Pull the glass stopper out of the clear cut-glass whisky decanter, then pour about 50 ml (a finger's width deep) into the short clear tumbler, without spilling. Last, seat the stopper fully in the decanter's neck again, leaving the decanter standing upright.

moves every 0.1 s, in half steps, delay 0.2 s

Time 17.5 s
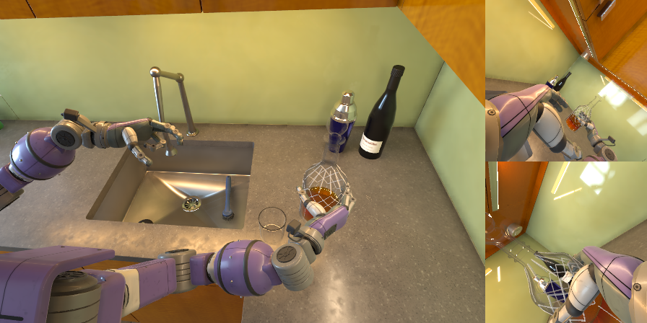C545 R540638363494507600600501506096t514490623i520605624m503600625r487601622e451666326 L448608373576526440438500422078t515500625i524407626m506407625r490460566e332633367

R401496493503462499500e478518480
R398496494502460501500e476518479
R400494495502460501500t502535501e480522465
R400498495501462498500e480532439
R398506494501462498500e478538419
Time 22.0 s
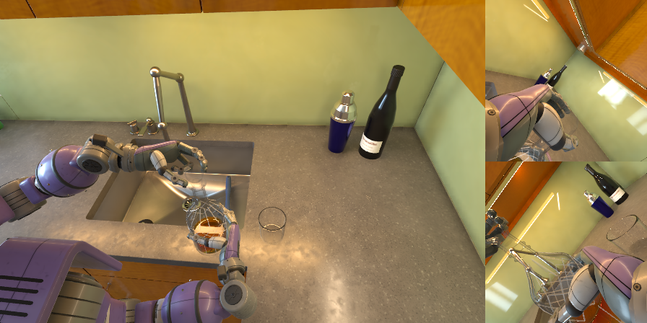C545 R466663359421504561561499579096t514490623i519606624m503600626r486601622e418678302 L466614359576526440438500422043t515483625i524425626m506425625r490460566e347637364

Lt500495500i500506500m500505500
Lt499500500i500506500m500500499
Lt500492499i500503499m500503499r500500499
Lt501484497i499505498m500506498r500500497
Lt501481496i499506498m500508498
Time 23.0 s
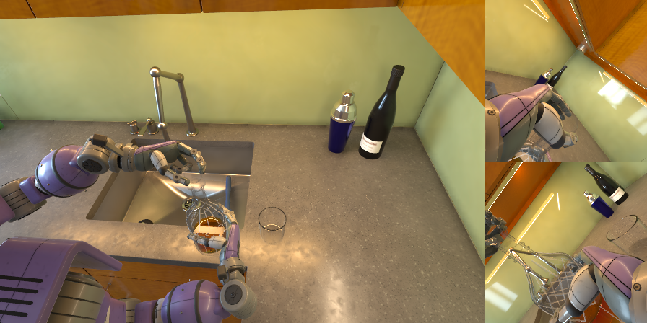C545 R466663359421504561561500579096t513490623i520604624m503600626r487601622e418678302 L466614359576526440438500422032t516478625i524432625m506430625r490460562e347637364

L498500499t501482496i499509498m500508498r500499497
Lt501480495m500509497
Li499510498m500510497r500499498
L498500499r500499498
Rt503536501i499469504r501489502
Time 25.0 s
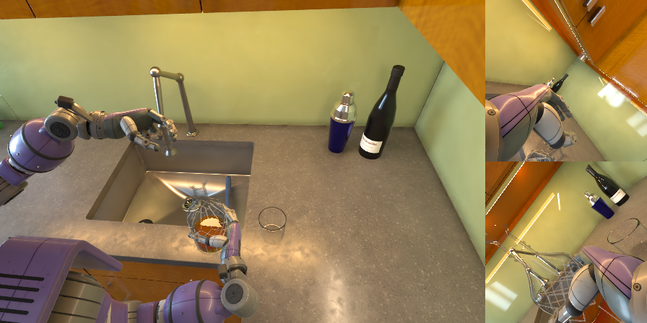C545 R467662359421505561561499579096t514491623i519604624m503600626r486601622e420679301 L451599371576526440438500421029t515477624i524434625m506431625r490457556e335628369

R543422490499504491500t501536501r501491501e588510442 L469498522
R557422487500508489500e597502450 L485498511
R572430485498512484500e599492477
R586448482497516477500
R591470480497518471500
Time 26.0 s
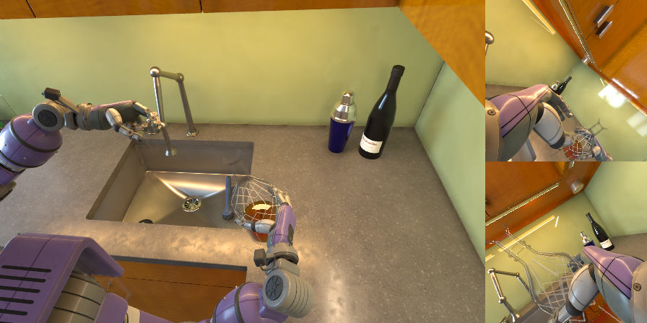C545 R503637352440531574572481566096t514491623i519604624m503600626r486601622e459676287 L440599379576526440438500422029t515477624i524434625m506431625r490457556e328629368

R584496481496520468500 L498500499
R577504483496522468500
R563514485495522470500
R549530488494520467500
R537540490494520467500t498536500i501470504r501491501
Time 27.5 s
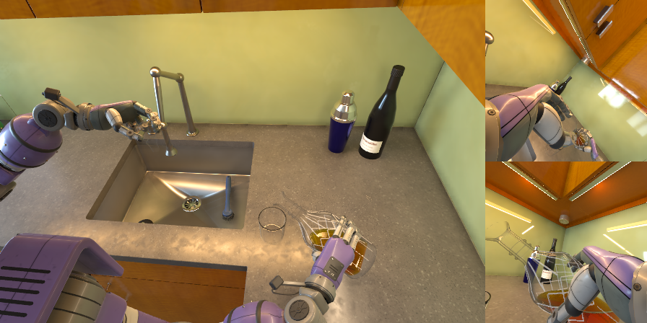C545 R546663344524558578558427536096t517491623i519603624m503599626r487600622e454678288 L440599379576526440438500422029t515477624i523435625m505431625r490457556e328629368

R499496497487500475500
R499496497489500480500
R499496497491500485500
R499494497491498490500
hold
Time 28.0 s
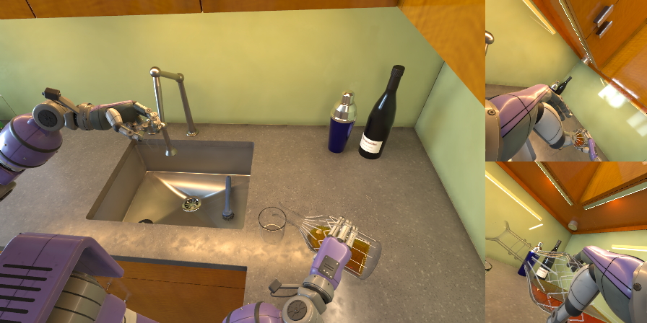C545 R548665343540560570541420545096t517491623i520603625m504599626r487600622e453679286 L440599379576526440438500422029t515477624i523435625m505431625r490457556e328629368

R497494497499500497500
hold
hold
hold
Rt493536500i501469504r501491501
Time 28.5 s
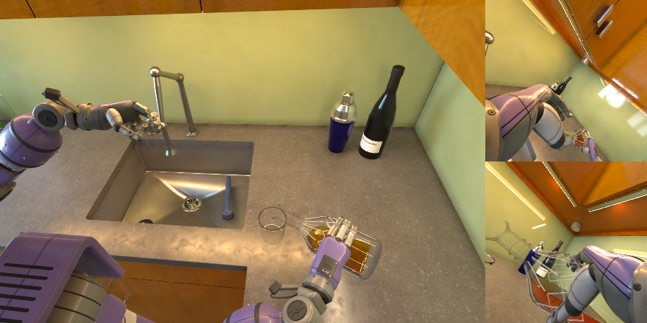C545 R548665343542560568537420548096t517491623i520603625m504599626r487600622e453679285 L440599379576526440438500422029t515477624i523435625m505431625r490457556e328629368

hold
hold
hold
R498480499491504485500
R497466501483506473500e498502506
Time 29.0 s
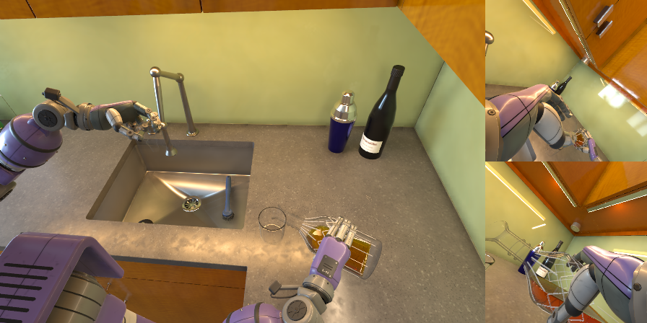C545 R548665343542560568537420548096t516490623i521603625m505599626r488600622e453679285 L440599379576526440438500422029t515477624i523435625m505431625r490457556e328629368

R495460502483506469500
R495464502486506472500
R498476499490504483500
hold
hold
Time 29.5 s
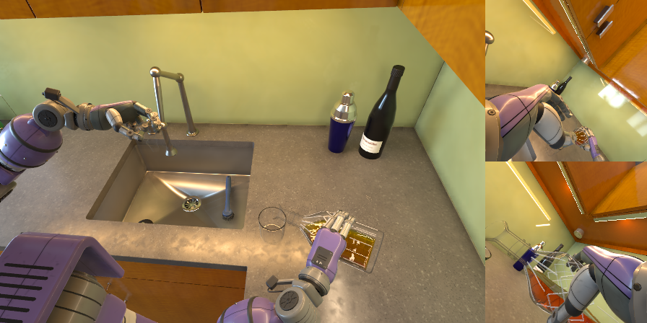C545 R549660343554559560526420554096t516490623i521603625m505599626r488600622e452679285 L440599379576526440438500422029t515477624i523435625m505431625r490457556e328629368

R496494498
hold
hold
hold
hold
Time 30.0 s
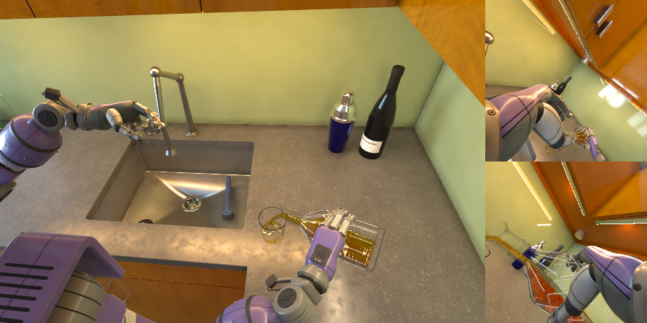C545 R549658343558558558523421557096t516490623i522603625m505599626r488600622e452679285 L440599379576526440438500422029t515477624i523435625m505431625r490457556e328629368

hold
hold
hold
hold
hold
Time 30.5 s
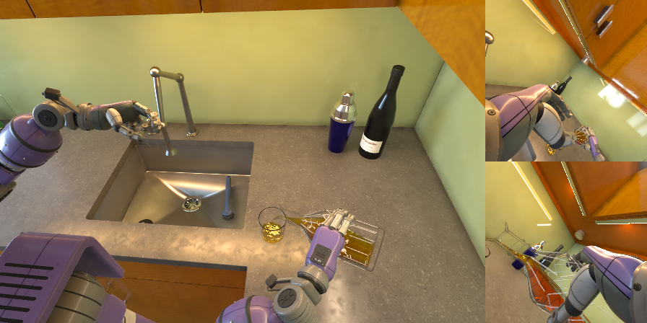C545 R549658343558558558523421556096t516490623i522603625m505599626r488600622e452679285 L440599379576526440438500422029t515477624i523435625m505431625r490457556e328629368

hold
Re508498466
Re517492433
R499494497e523486421
Re525480421
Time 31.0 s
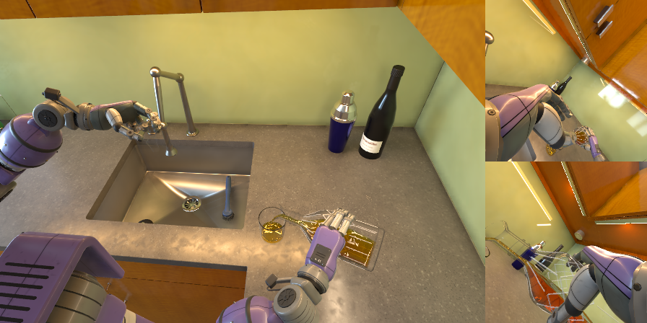C545 R549658343558558558523421556096t516490623i522603625m505599626r488600622e453679282 L440599380576526440438500422029t515477624i523435625m505431625r490457556e328629368

Re526476424
Re529472427
R499498497500500500500e528470434
R502510496505500509500e521474450
R504522495512500518500e508486475
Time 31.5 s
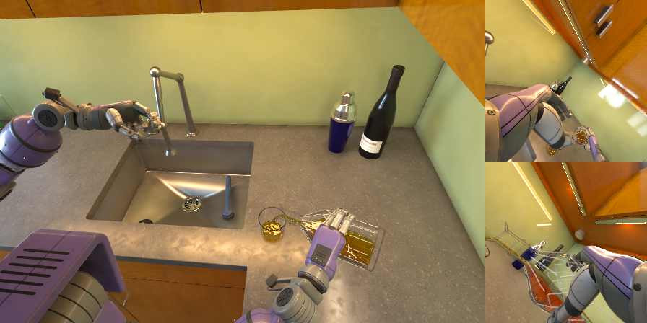C545 R549658343557558558523421557096t516490623i522603625m505599626r488600622e459673262 L440599379576526440438500422029t515477624i523435625m505431625r490457556e328629368

R505530493514500523500
R502530494515500526500
R500518496517500527500
R496502498518500529500
R493490501518500529500
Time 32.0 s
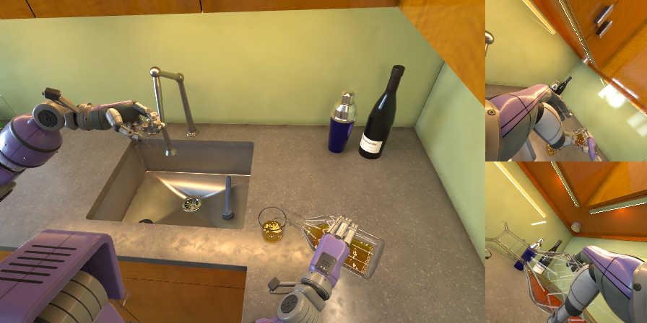C545 R549665343547561564537420548096t516490623i522603625m505599626r488600622e461670256 L440599379576526440438500422029t515477624i523435625m505431625r490457556e328629368

R490488502517500531500
R487478501515496532500
R482464501512490533500
R476448501508484532500
R471436503505482530500
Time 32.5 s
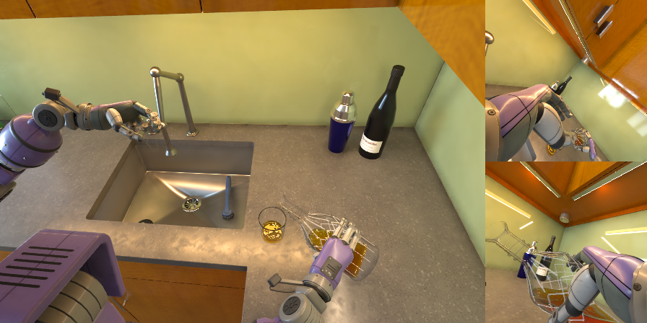C545 R547664344528560575559428535096t515491623i521603625m505600626r488600622e460672259 L440599379576526440438500422029t515477624i523435625m505431625r490457556e328629368

R470428505505480530500
R470430505505478530500
R471434503503480529500
R468434504505480530500
R461442505505480530500t498536500i499470504r501489502
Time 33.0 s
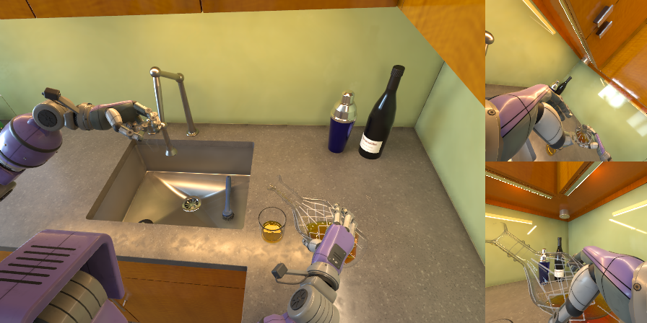C545 R539649345496559581572446543096t514491623i521603625m505600626r488601622e469666256 L440599379576526440438500422029t515477624i523435625m505431625r490457556e328629368

R449454509505480530500
R430470512505478530500
R414486514505478530500
R404496516505478530500
R403500518505480530500
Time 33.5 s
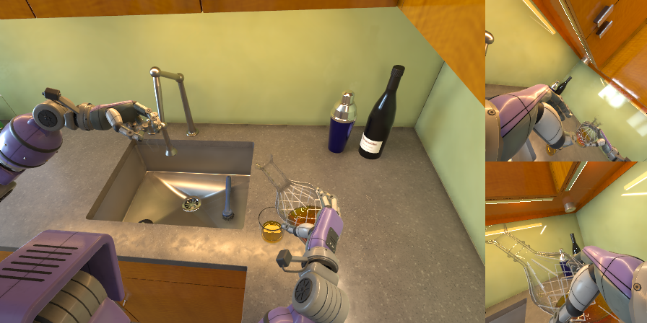C545 R525637348465549580576465555096t513491623i521604624m504600626r488601622e475661255 L440599379576526440438500422029t515477624i523435625m505431625r490457556e328629368

R402502517505478530500t500536500m500479499r500490502
R402502517505478530500
R402504517505478530500
R401510519505480530500
R408530518504482526500
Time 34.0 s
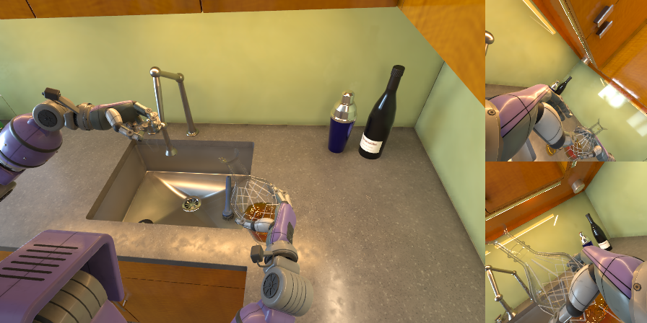C545 R498637353438531572571484568096t513491623i520604624m503600626r487601622e468666254 L440599379576526440438500422029t515477624i523435625m505431625r490457556e328629368

R416556514502486520500
R430578512502490516500t501536500
R444588509502494510500e436516488 L502498496
R457586508501496507500e463500476 L514500487
R468576504e488490471 L531500474
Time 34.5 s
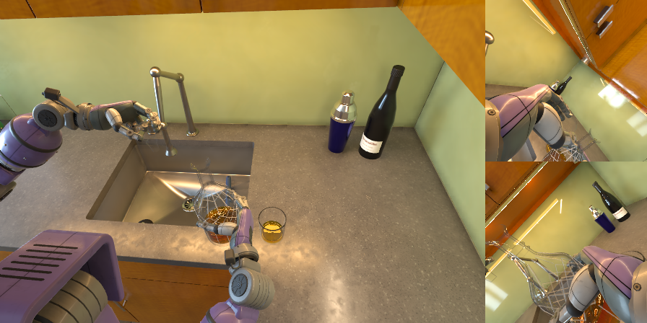C545 R474648357423513563563497578096t512491623i520604624m503600626r487602622e453673254 L440599379576526440438500422029t515477624i523435625m505431625r490457556e328629368

R480564500499498502500t502536500e499488476 L548502459
R489552500e504492484 L558502451
R496536500e503496493 L567500444
R500524500e498500499 L569506444
R500510500t502535500e499500502 L567506444
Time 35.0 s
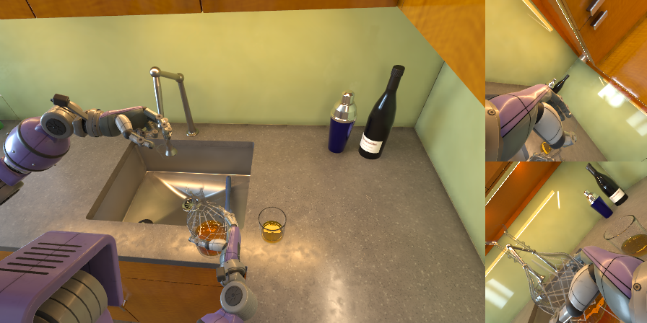C545 R466667359421509561561499579096t513491623i520604624m503600626r487602622e447672249 L449599371576526440438500422029t515477624i523435625m505432625r490457556e335628369

R498506499 L561518448
L537538468498500499500
L516548487
L503544497
L498530499
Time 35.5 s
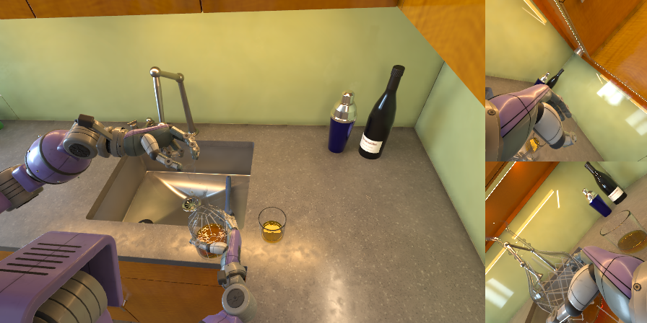C545 R466670359421509561561498579096t517492623i521605624m504600626r488601623e447672249 L465604358575526440438500422029t515477624i523435625m505432625r490457556e348630367

L498516499
hold
hold
Rt497535500r500491501
hold
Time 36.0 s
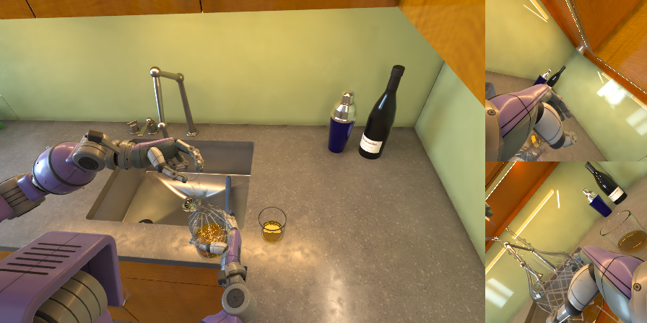C545 R466670359421509561561498579096t517492623i521605624m504600626r488601623e447672249 L465611358576525440438500422029t515477624i523435625m505432625r490457556e347635365

L499498502
hold
L500498500
L500498500
Rt496536500i500468505m501479499
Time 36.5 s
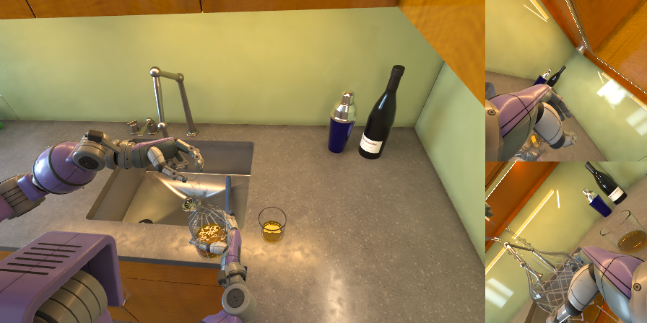C545 R466670359421509561561498579096t517491623i521605624m504600626r488601622e447672249 L465611358576525440438500422029t515477624i523435625m505432625r490457556e347635365

hold
L501502503496500500500
Rt495536500i499465505 L502506505491500501500
L503508503
L502510501
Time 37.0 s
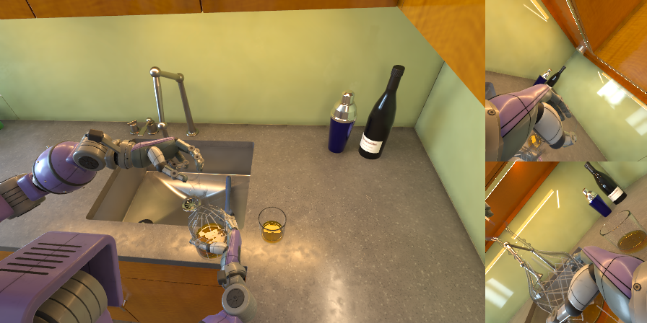C545 R466670359421509561561498579096t517491623i522607624m505600626r488601622e447672249 L466611358576525439438499422029t515477624i523435625m505432625r490457556e347635365

L500512500
L497512501
L497510501
L500510500
L500512500
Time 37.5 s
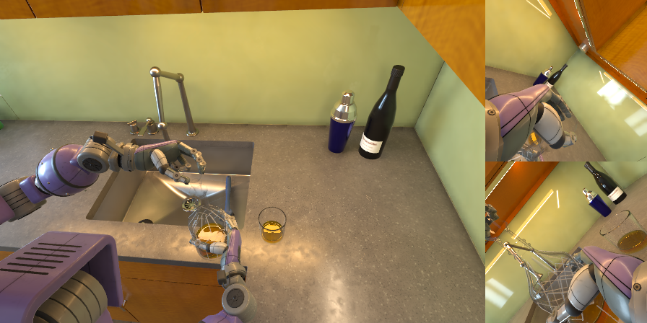C545 R466670359421509561561499579096t517491623i521606624m505600626r488601622e447672249 L466614359575523439438496422029t515477624i523435625m505432625r490457556e347637364

L500512500
L500510500e495500502
L500508500
L498508499
L498508499
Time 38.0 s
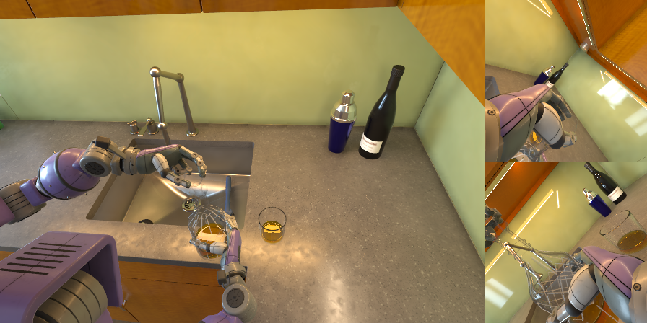C545 R466670359421509561561499579096t517491623i521606624m505600626r488601622e447672249 L466617359576523439438496422029t515477624i523435625m505432625r490457556e347638364

hold
hold
hold
L499504502
Rt494536500r501491501 L500510500
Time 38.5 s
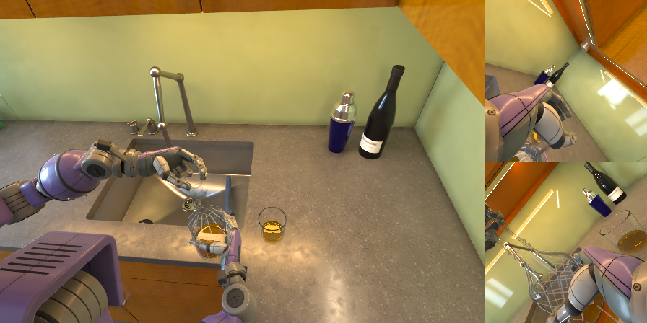C545 R466670359421509561561499579096t517491623i521606624m505600626r488601622e447672249 L466619358575523439438496422029t515477624i523435625m505432625r490457556e346639363

L500514500
L500512500
R498504499 L498512499499500502500t500480495i499509498m501510497
L497514501
hold
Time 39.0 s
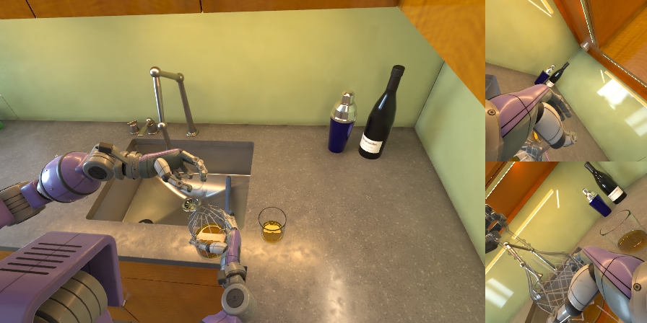C545 R466670359421509561561499579096t517491623i521606624m505600626r489601622e447672249 L466620359576523439438497422029t516477624i523434625m505432625r490457556e346640363

hold
hold
L500508500t499490498i499505499m500506498
L500504500t499500500i500501500m500501500
L500502500t500501500i500499500m500499500
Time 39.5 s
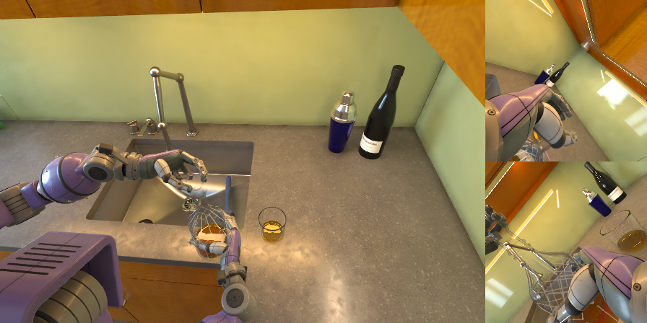C545 R466670359421509561561499579096t517491623i522606624m505600626r489601622e447672249 L466621358576523439438497422030t517477624i524433626m507431625r490457556e346640363

L500498500t500501500i500498500m500499500
L497496503t500502500i500498500m500498500
L491496507t499503500i500498500m500497500
L484494513t499508500i499490500m500492500r500502504
L478492517t498512500i499486500m499486499r500501505
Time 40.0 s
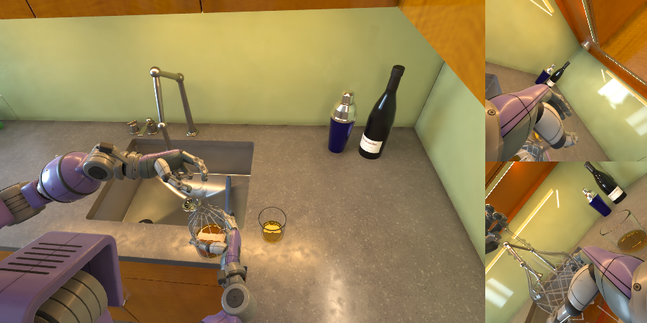C545 R466670359421509561561499579096t517491623i522606624m505600626r489601622e447672249 L466621359575523439438496422035t518479625i524431626m507429626r490457556e346640363

L471490522t498515500i499483500m499483499r500501505
L467490527i500488499m499489499r500501505
L461488531r500501505
L457486534
L456484533
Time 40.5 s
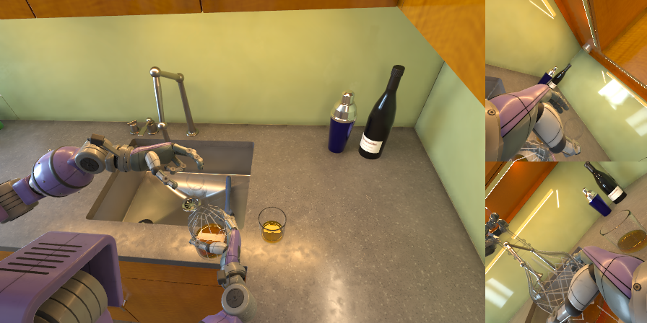C545 R466670359421509561561499579096t517491623i522606624m505600626r489601622e447672249 L460619364575523439438496422070t515495625i524412626m506410625r490459562e340638365

L461486531
L468488525
L474492520
L486494512
L496498505
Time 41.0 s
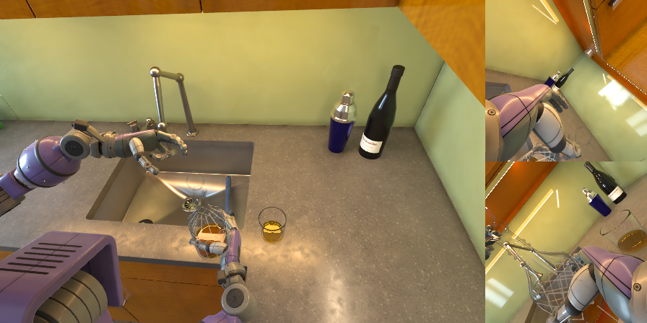C545 R466670359421509561561499579096t517491623i522606624m505600626r489601622e447672249 L449615372575523439438496422073t515497625i524410625m506409625r490459565e332636366

hold
hold
hold
hold
L500502500
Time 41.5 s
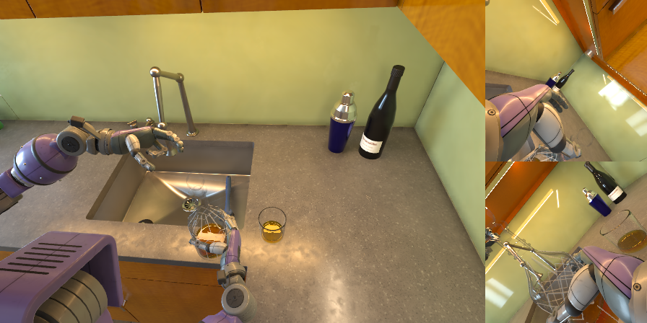C545 R466670359421509561561499579096t517491623i522606624m505600626r489601622e447672249 L447614374575523439438496422073t515497625i524410625m506409625r490459565e330636366

hold
L500502500
hold
hold
R503490499
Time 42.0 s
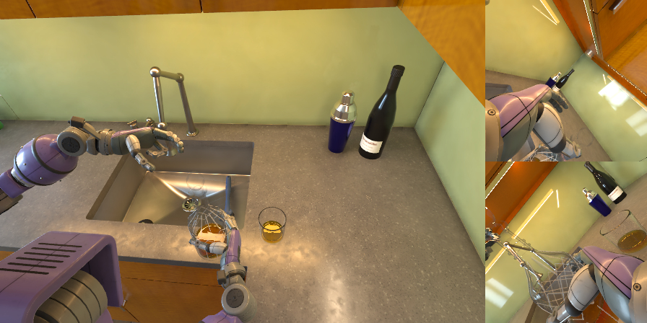C545 R466670359421509561561499579096t517491623i522606624m505600626r489601622e447672249 L447615374575523439438496422073t515497625i524410625m506409625r490459565e330636366

R509474499
R517454501500502500500
R525440502500504500500t499535500i500467505r501488502
R535428500503508499500
R548418501503512499500
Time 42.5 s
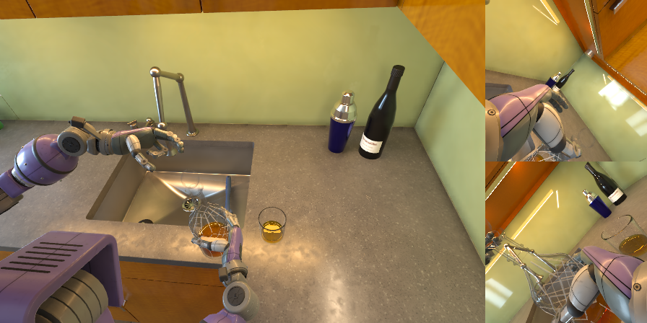C545 R468666359421509561561500579096t509492623i522605624m504601626r488603622e450671248 L447615374575523439438496422073t515497625i524410625m506409625r490459565e330636366

R556412502500516500500t506536501i498470504r500489502
R562414502500520500500
R574422501500526500500t508536502r499489502
R584440501502530501500e540474497
R589466501502534501500t507536501m501480499e526484500
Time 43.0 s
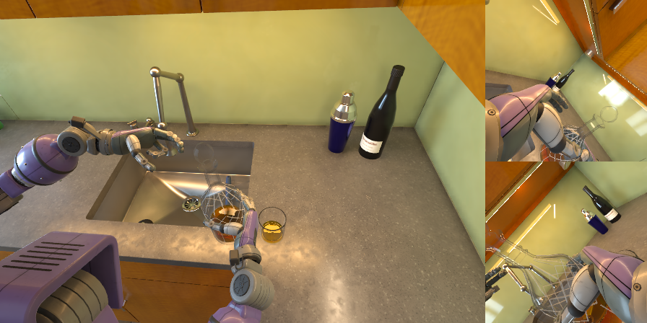C545 R481646359429510570570499571096t508490622i521603625m504600626r488601622e462665247 L447615374575523439438496422073t515497625i524410625m506409625r490459565e330636366

R592486502500538500500e515494506
R592496502500538500500e508504512
R594494503501538498500
R592500504501540498500t505536501i499468505r501491501
R594498503501542498500
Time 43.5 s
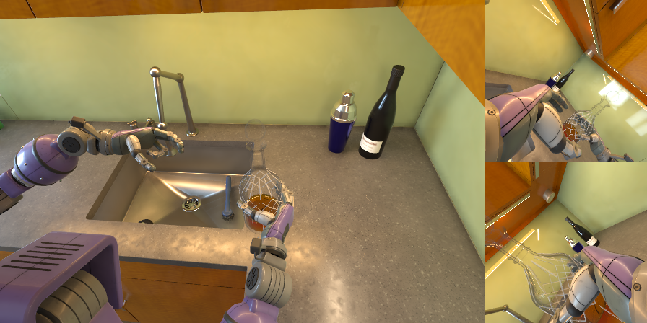C545 R506637361455509589589499546096t512491623i520605624m503600626r487601622e469662248 L447615374575523439438496422073t515497625i524410625m506409625r490459565e330636366

R594498505500540500500
R592498504500538500500i500463505
R594500505500540500500
R595506506500540500500
R595516507498538499500i499468505r501490501
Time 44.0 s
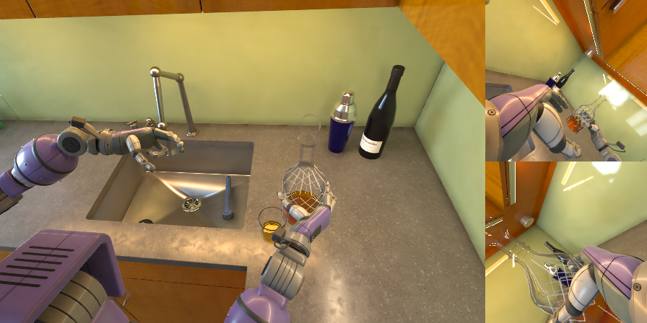C545 R530637362484508598599499516096t514490623i520607624m503600626r487601622e469668262 L448615374575524439438496422073t515497625i524410625m506409625r490459565e330636366

R596530508498536499500
R594540509498532499500
R594544509500532500500i500463505m502481499r501491501
R594544509500532500500
R593544511498530499500
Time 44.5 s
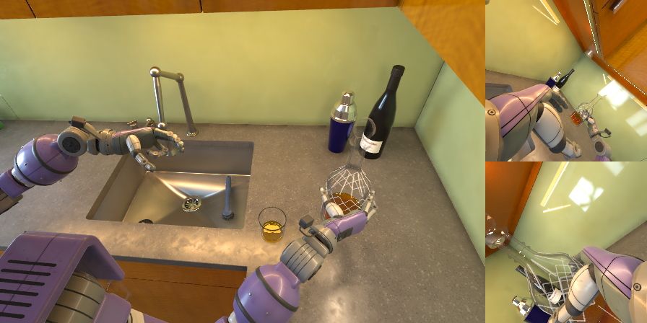C545 R560644363520508598598499480096t514490623i519608623m503599626r487600622e469672283 L448615374575524439438496422073t515497625i524410625m506409625r490459565e330636366

R590542512498530499500i500468505m502480500r501490502
R585542510498530499500
R572544509498524499500
R559546510498520499500t502536501i500463505m502481499r501492501
R535546508497514501500
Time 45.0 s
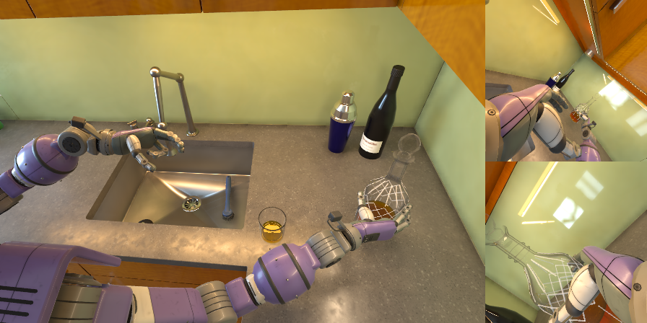C545 R586657364546508588589499454096t514490623i520607623m503599626r487600623e474665306 L448615374575524439438496422073t515497625i524410625m506409625r490459565e330636366

R515540506
R505530504498502499500i500468504m502480499r500491501
R499520502
R497512501
hold
